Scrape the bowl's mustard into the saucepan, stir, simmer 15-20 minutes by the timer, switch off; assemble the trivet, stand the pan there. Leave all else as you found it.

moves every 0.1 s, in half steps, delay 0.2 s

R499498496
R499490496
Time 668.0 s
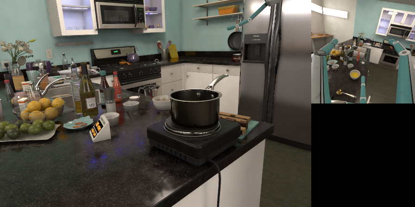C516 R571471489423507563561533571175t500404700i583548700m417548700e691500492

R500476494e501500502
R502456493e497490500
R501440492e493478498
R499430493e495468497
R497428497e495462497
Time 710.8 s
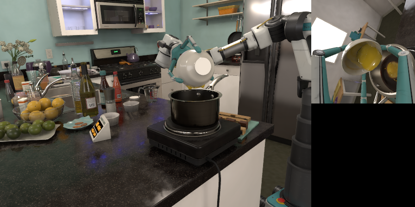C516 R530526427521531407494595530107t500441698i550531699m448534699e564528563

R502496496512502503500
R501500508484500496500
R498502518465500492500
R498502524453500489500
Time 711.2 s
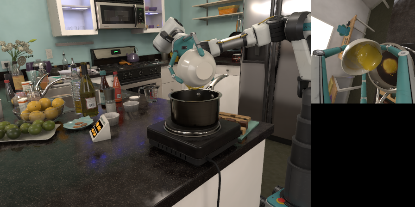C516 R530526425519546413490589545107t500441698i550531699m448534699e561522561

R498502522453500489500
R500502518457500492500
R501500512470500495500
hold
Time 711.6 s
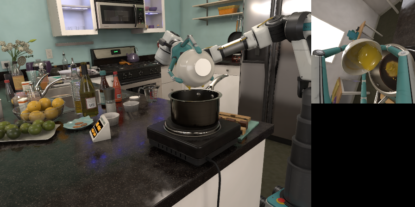C516 R530526428521523405495597523107t500441698i550531699m448534699e567536565

hold
hold
hold
hold
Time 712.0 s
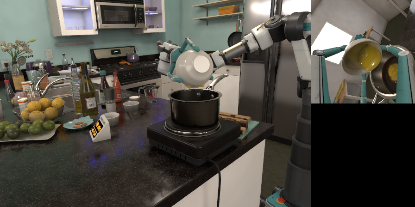C516 R529525429521513403497599513107t500441698i550531699m448534699e570541565

hold
hold
hold
hold
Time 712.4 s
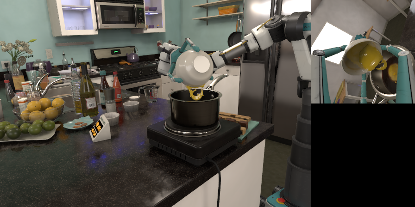C516 R529525429521513403497599513107t500441698i550531699m448534699e570541565

hold
hold
hold
hold
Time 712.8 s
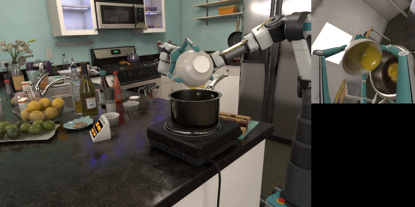C516 R529525429521513403497599513107t500441698i550531699m448534699e570541565

hold
hold
hold
hold
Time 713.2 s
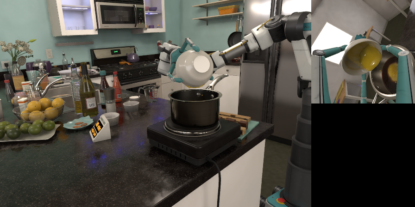C516 R529525429521513403497599513107t500441698i550531699m448534699e570540565

hold
hold
hold
hold
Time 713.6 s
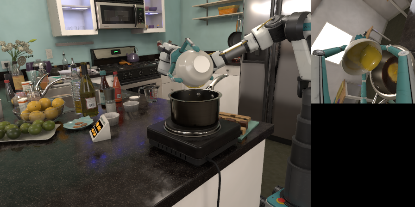C516 R529525429521513403497599513107t500441698i550531699m448534699e569540565

hold
hold
hold
hold
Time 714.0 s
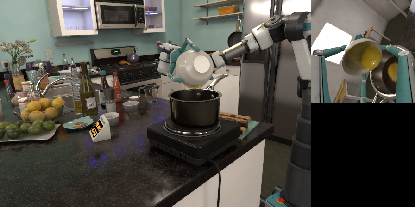C516 R529525429521513403497599513107t500441698i550531699m448534699e570540565

hold
R505494492512500503500
R505494488524500504500
R506492484533500507500
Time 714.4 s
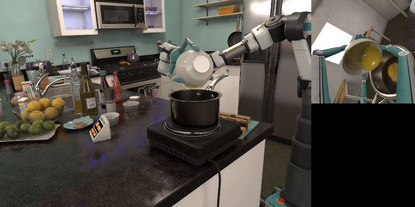C516 R529525429521513403497599513107t500441698i550531699m448534699e569540565

R507494487533500507500
R504496496514500503500
R503498506488500499500
R501502514467500493500
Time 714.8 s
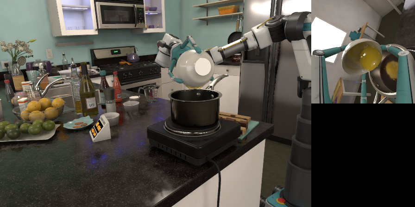C516 R530526427521530407493595529107t500441698i550531699m448534699e565530564

R500502516457500490500
R498504516455502490500
R501504512461502492500
R502500504484502496500
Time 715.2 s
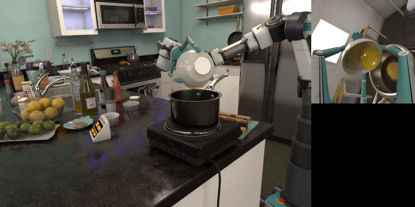C516 R529526429522514403497599513107t500441698i550531699m448534699e570542565

R504494496512500503500
R505488488533500507500
R508488485543500510500
R506490482545500511500
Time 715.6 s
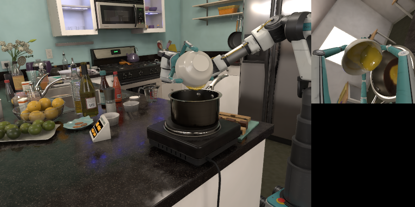C516 R529526430521507403499600506107t500441698i550531699m448534699e571543565

R505492486537500510500
R502496496514500503500
R501500506486500497500
R501502514467500493500
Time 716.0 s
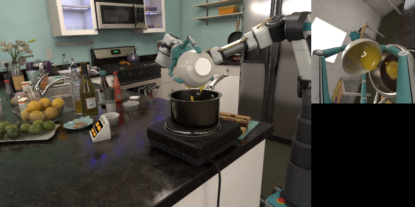C516 R530526427521529407493596529107t500441698i550531699m448534699e565531564

R500502516457500490500
R498502516457502492500
R501502512463500492500
R502498504488500499500e512520501
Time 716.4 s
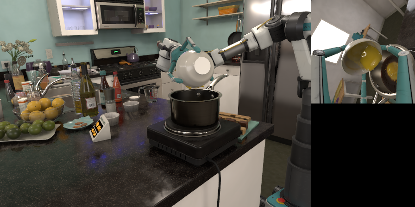C516 R529526429522513403497599513107t500441698i550531699m448534699e570542565

R505494494514500503500
R507490487535500508500
R508490483545500511500
R506490484545502511500
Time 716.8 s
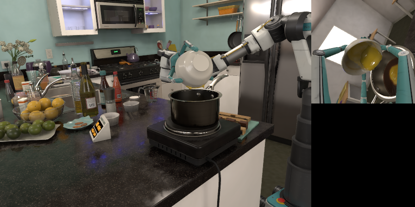C516 R529526430522508403498600507107t500441698i550531699m448534699e570542565

R503492486535502508500
R504496498510502503500
R503498506484500496500
R501504514465500492500
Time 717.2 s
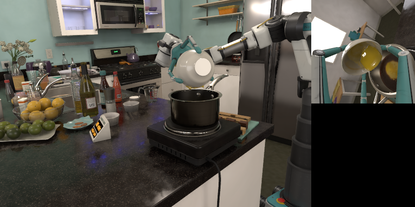C516 R530526427520530407494595529107t500441698i550531699m448534699e565530565

R498502518455500490500
R498504516457500490500
R499502512465500492500
R504498502490500499500
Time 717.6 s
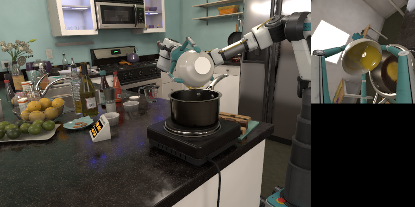C516 R529526429521513403498599512107t500441698i550531699m448534699e570542565

R505494492514500503500
R507488487535500510500
R508488483543500510500
R506490484543502510500
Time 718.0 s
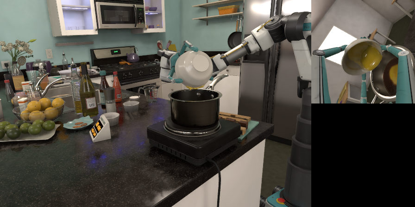C516 R529526429522508403498600507107t500441698i550531699m448534699e570542565

R505492488533502507500
R502496498510500503500
R501500508482500496500
R501504514465500492500
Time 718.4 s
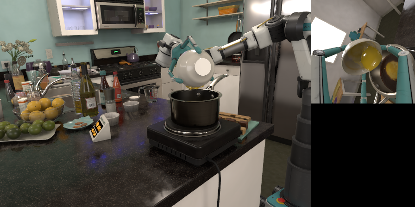C516 R530526427520529407494596529107t500441698i550531699m448534699e565530565

R500504516457500490500
R500502516455500490500
R501502514459500492500
R501502510471500493500
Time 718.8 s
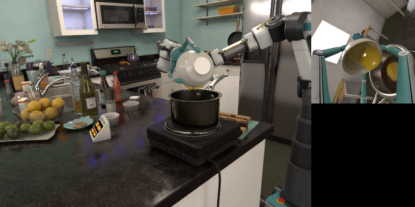C516 R529526429522512403497599512107t500441698i550531699m448534699e570542565

hold
hold
hold
hold
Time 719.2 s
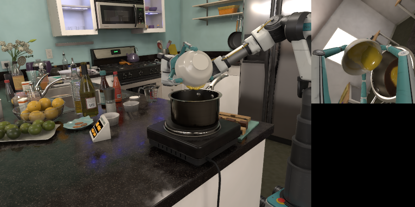C516 R529525431522496402501600496107t500441698i550531699m448534699e575550564

hold
hold
hold
hold
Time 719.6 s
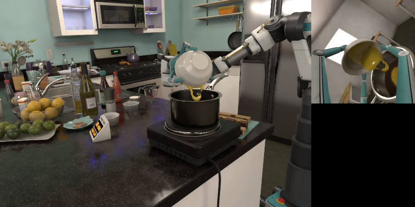C516 R529525431522496402501600496107t500441698i550531699m448534699e575550564

hold
hold
hold
hold
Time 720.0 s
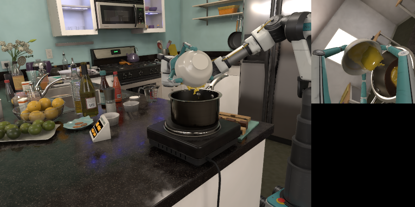C516 R529525431522496402501600496107t500441698i550531699m448534699e575550564

hold
hold
hold
hold
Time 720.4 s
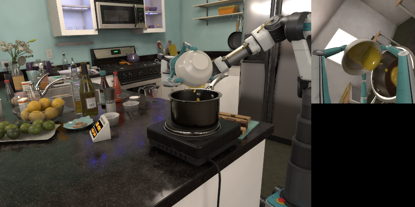C516 R529525431522496402501600496107t500441698i550531699m448534699e575550564

hold
hold
hold
hold
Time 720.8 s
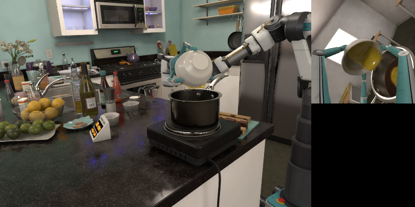C516 R529525431522496402501600496107t500441698i550531699m448534699e575550564

hold
hold
hold
hold
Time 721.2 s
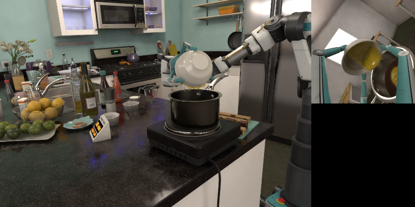C516 R529525431522496402501600496107t500441698i550531699m448534699e575550564

hold
hold
hold
hold
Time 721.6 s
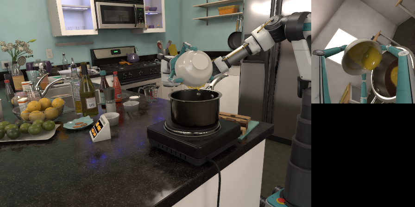C516 R529525431522496402501600496107t500441698i550531699m448534699e575550564

R505492494512500503500
R505490490525500507500
R505486486535500510500
R505488486537502510500e458416514
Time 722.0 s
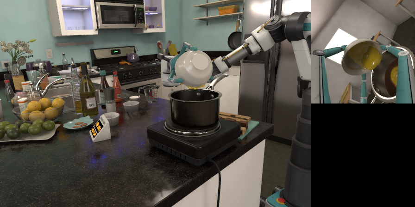C516 R529525430522499402501600499107t500441698i550531699m448534699e573547564

R505492494518500504500
R502496502494500499500
R503502510471500493500
R501502512457500492500
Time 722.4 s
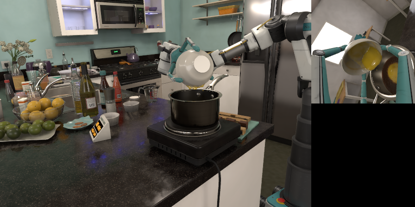C516 R529525429521515403497599515107t500441698i550531699m448534699e569538566

R501502512453500489500
R501500510459500490500
R502498504482502496500
R504496496510502503500
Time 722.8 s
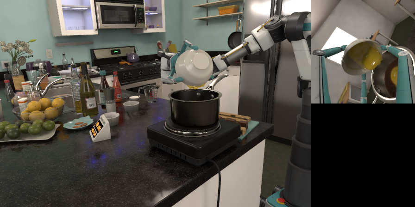C516 R529524431522493403502600493107t500441698i550531699m448534699e576552563

R505492490529500507500
R507492489541500510500
R505492486543500510500
R505492488541500510500
